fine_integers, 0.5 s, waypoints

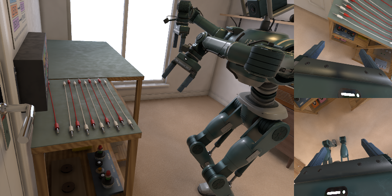R 367 -197 243, 0 0 -100, 0 -100 0, 110. L 470 129 158, 55 9 -83, 36 -92 14, 110. Base. Camera 731 940 448, -18 -90 -41, -98 15 11
36712,-19667,24284,-31402,5,-3,11000,47048,12937,15761,29194,6078,9001,11000,0,0,0

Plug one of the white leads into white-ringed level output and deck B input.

36712,-19663,24284,-31401,3,-4,11000,49034,14868,18404,29859,5155,12345,11000,-1,0,0
